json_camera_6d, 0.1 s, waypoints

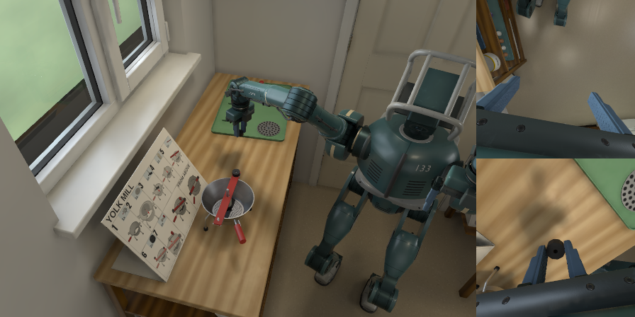R 8 -107 1415, -1 71 70, 69 -50 51, 28. L 491 133 807, 0 72 69, 82 39 -41, 110. Base. Camera 1054, 0 -72 -69
{"right": {"position": [0.008, -0.107, 1.415], "rotation": [-0.720, -0.492, 0.489, 0.694, -0.504, 0.514], "gripper": 0.028}, "left": {"position": [0.491, 0.133, 0.807], "rotation": [0.568, -0.568, 0.596, 0.823, 0.394, -0.408], "gripper": 0.110}, "base": [0.000, 0.000, 0.000]}

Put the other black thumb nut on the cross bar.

{"right": {"position": [-0.012, -0.059, 1.336], "rotation": [-0.998, 0.031, -0.048, -0.057, -0.699, 0.713], "gripper": 0.000}, "left": {"position": [0.491, 0.133, 0.807], "rotation": [0.568, -0.568, 0.596, 0.823, 0.395, -0.408], "gripper": 0.110}, "base": [0.000, 0.000, 0.000]}
